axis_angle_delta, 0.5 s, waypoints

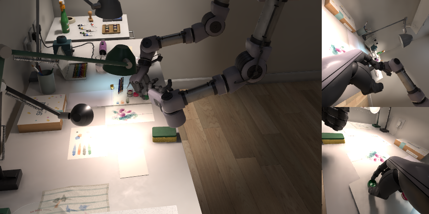R 459 -146 23, -23 25 -94, 81 59 -4, 11, tips 15 27 125, 22 61 126, 5 45 64, -12 42 57, -28 40 51. L 393 1 166, -40 -90 17, -88 43 18, 25, tips 15 -19 124, 23 -74 125, 5 -43 74, -11 -40 66, -27 -38 59. Base. Camera 551 1350 870, -9 -85 -52, -99 12 -1

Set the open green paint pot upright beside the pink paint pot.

right position: 0.0 0.0 0.0; gripper: 1.5; thumb: 0.0 -0.3 0.0; index: 0.0 0.2 0.0; middle: 0.0 -0.1 0.2; ring: 0.0 0.0 0.1; little: 0.0 -0.1 0.2
left position: 0.0 0.0 0.0; gripper: 2.5; thumb: 0.0 0.1 0.0; index: 0.0 0.0 0.0; middle: 0.0 0.0 0.0; ring: 0.0 0.0 0.0; little: 0.0 0.0 -0.1
base: 0.0 0.0 0.0
